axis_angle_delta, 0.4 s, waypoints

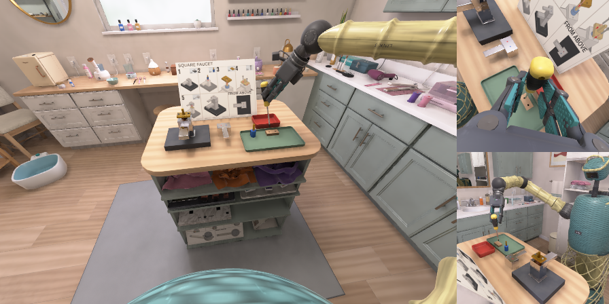R 798 -232 197, 33 40 -86, 77 -64 -1, 32. Base. Camera 132 -35 463, 76 -2 -65, -4 -100 -2

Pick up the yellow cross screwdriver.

position: -0.1 0.0 -1.1; rotation: 0.77 0.63 0.09 0.3; gripper: 0.0
base: 0.0 0.0 0.0
